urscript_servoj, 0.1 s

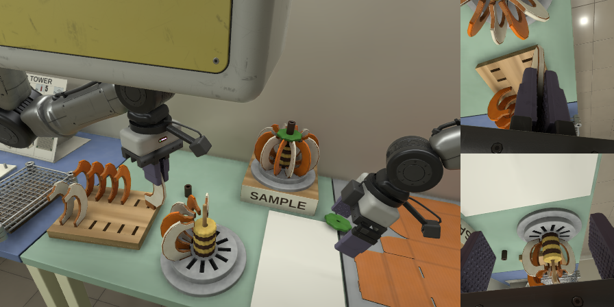R joints 60 76 -130 128 34 -29 -14, 180 -312 196, 0 34 -94, -100 0 0, 94. L joints 16 25 -85 139 20 -115 -19, 131 56 268, 1 1 -100, -92 39 0, 6. Torso joints 672. Base. Camera -245 -170 577, 84 19 -52, 25 -97 6
servoj([1.0417, 1.3235, -2.2679, 2.2271, 0.5890, -0.5082, -0.2460]) # right
rq_move(1) # right
servoj([0.2866, 0.4332, -1.4890, 2.4346, 0.3461, -2.0060, -0.3243]) # left
rq_move(238) # left
set_torso([0.672])
set_base([0.000, 0.000, 0.0000])

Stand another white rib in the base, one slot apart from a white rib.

servoj([1.0423, 1.3255, -2.2689, 2.2279, 0.5898, -0.5075, -0.2481]) # right
servoj([0.5104, 0.2555, -1.7041, 2.3814, 0.5218, -2.0035, -0.4556]) # left
rq_move(255) # left
set_base([0.000, 0.000, 0.0002])
